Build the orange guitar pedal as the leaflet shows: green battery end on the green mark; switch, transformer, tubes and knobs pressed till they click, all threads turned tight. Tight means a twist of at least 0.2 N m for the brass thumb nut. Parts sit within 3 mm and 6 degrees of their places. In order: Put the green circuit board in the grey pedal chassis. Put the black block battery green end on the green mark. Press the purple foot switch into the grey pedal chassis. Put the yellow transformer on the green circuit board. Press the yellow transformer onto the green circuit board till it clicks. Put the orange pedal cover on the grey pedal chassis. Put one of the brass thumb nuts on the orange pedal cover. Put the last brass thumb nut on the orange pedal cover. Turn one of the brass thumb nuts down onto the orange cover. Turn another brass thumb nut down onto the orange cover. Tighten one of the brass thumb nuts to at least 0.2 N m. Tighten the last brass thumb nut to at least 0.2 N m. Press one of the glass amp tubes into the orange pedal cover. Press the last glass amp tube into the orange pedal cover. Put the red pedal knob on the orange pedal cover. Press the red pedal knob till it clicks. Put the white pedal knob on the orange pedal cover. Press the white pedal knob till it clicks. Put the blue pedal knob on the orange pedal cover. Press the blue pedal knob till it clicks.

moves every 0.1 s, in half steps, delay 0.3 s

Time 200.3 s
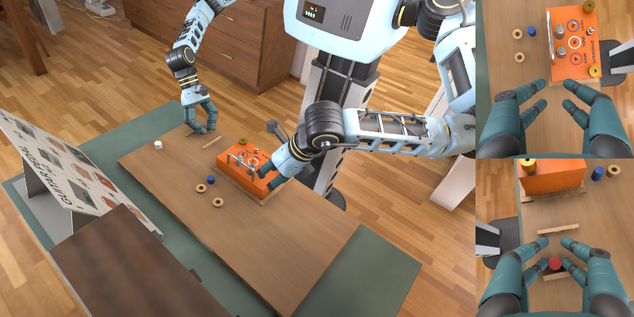C545 R481653437535582454420500439016t518484631i519516631m481518632r481482631e480589535 L528632368472592526570502571025t519520631i519479631m481480631r481520631e618581358

Rm500497499r500503499 L550498461507404525500
Rm500496499 L550498463504406525500
L547498469501412524500
Rr500503499 L543502474500420523500
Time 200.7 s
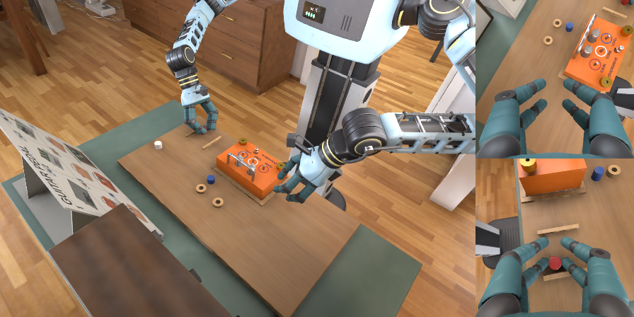C545 R481653437535582454420500439016t518484631i519516631m481518632r481483632e480589535 L535632361451586511523501597024t519520631i519479631m481480631r481520631e636577361

L532514483499438518500
Rm500496498 L521522488497458512500
Rr500504499 L511520494
Rm500495498r500504498 L506512498
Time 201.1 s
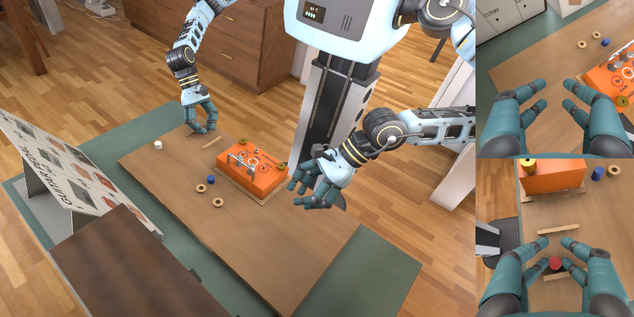C545 R481653437535582454420500439016t518484631i519516631m481517632r481483632e480589535 L542632355441579485475501597024t519520631i519479631m481480631r481520631e648571365

hold
L503500500500498500500
hold
hold
